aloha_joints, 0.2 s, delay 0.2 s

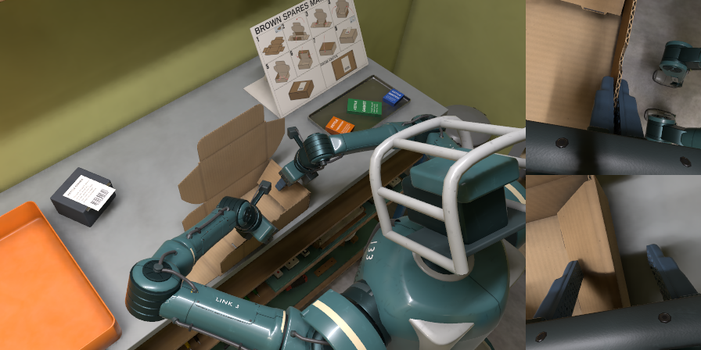R joints 68 32 -74 107 -127 89 68, 498 -92 63, 38 4 -92, 4 -100 -3, 68. L joints 104 37 -122 111 108 -36 -28, 416 50 54, 2 -51 -86, -100 -4 0, 3. Torso joints 335. Base. Camera -92 493 1131, 48 -39 -79, -63 -78 1
[1.810, 0.654, -2.123, 1.937, 1.885, -0.634, -0.489, 0.02, 1.194, 0.556, -1.299, 1.870, -2.218, 1.556, 1.193, 0.61, 0.335, 0.000, 0.000, 0.000]

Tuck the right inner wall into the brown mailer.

[1.799, 0.646, -2.123, 1.926, 1.891, -0.637, -0.498, 0.00, 1.179, 0.533, -1.333, 1.785, -2.146, 1.537, 1.165, 0.58, 0.334, 0.000, 0.000, 0.000]
